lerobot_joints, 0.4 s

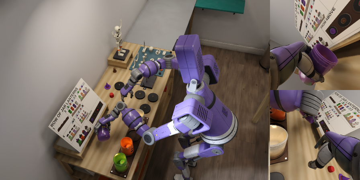R joints 86 34 -66 97 62 -62 7, 546 -32 152, -1 0 -100, 65 76 -1, 34, tips 15 13 124, 16 80 126, 7 44 74, -10 40 66. L joints 63 12 -34 77 142 94 -130, 620 271 129, 3 59 -81, -75 -52 -41, 76, tips 16 1 125, 21 -89 126, 5 -90 125, -13 -89 121. Torso joints 437. Base. Camera 54 939 1552, 26 -59 -77, -94 -34 -6
{"right_j1.pos": 85.9, "right_j2.pos": 33.5, "right_j3.pos": -66.0, "right_j4.pos": 96.5, "right_j5.pos": 62.2, "right_j6.pos": -62.4, "right_j7.pos": 7.2, "right_grip.pos": 35, "right_thumb_x.pos": 15.1, "right_thumb_y.pos": 13.2, "right_thumb_z.pos": 124.3, "right_index_x.pos": 15.5, "right_index_y.pos": 80.2, "right_index_z.pos": 125.7, "right_middle_x.pos": 6.6, "right_middle_y.pos": 43.7, "right_middle_z.pos": 73.7, "right_ring_x.pos": -9.9, "right_ring_y.pos": 40.2, "right_ring_z.pos": 65.6, "left_j1.pos": 62.5, "left_j2.pos": 11.8, "left_j3.pos": -33.7, "left_j4.pos": 77.1, "left_j5.pos": 142.1, "left_j6.pos": 93.7, "left_j7.pos": -130.3, "left_grip.pos": 79, "left_thumb_x.pos": 16.1, "left_thumb_y.pos": 1.0, "left_thumb_z.pos": 125.2, "left_index_x.pos": 20.9, "left_index_y.pos": -89.4, "left_index_z.pos": 125.6, "left_middle_x.pos": 4.6, "left_middle_y.pos": -90.0, "left_middle_z.pos": 124.9, "left_ring_x.pos": -12.7, "left_ring_y.pos": -88.7, "left_ring_z.pos": 121.5, "t1.pos": 436.8, "forward.pos": 0.0, "left.pos": 0.0, "turn_left.pos": 0.0}

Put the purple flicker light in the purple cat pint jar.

{"right_j1.pos": 85.9, "right_j2.pos": 33.6, "right_j3.pos": -65.9, "right_j4.pos": 96.6, "right_j5.pos": 62.2, "right_j6.pos": -62.2, "right_j7.pos": 7.2, "right_grip.pos": 35, "right_thumb_x.pos": 15.2, "right_thumb_y.pos": 13.3, "right_thumb_z.pos": 124.3, "right_index_x.pos": 15.5, "right_index_y.pos": 79.9, "right_index_z.pos": 125.7, "right_middle_x.pos": 6.6, "right_middle_y.pos": 43.8, "right_middle_z.pos": 73.3, "right_ring_x.pos": -9.9, "right_ring_y.pos": 40.0, "right_ring_z.pos": 65.4, "left_j1.pos": 61.9, "left_j2.pos": 6.9, "left_j3.pos": -30.8, "left_j4.pos": 75.0, "left_j5.pos": 152.3, "left_j6.pos": 98.9, "left_j7.pos": -142.6, "left_grip.pos": 63, "left_thumb_x.pos": 14.3, "left_thumb_y.pos": -17.0, "left_thumb_z.pos": 126.2, "left_index_x.pos": 20.4, "left_index_y.pos": -79.4, "left_index_z.pos": 125.6, "left_middle_x.pos": 4.2, "left_middle_y.pos": -85.5, "left_middle_z.pos": 125.2, "left_ring_x.pos": -12.0, "left_ring_y.pos": -85.4, "left_ring_z.pos": 121.4, "t1.pos": 436.8, "forward.pos": 0.0, "left.pos": 0.1, "turn_left.pos": 0.0}
